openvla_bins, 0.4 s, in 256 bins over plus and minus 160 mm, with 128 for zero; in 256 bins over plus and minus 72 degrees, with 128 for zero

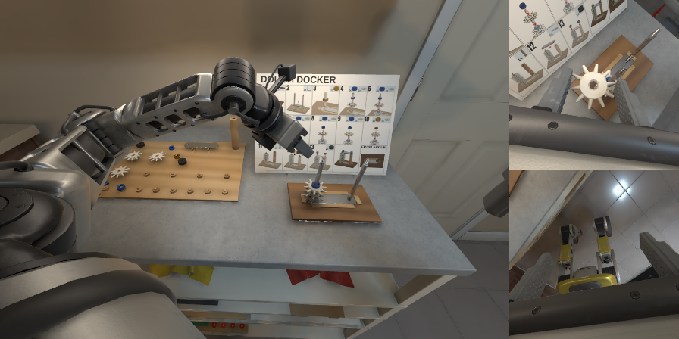R 259 48 136, 0 77 64, 82 37 -44, 110. L 97 -55 430, 61 31 73, 51 55 -66, 55. Base. Head 35 40. Camera 412, 0 -77 -64

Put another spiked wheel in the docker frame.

128 128 128 128 128 128 255 169 140 122 128 124 125 113 128 128 128 128 128
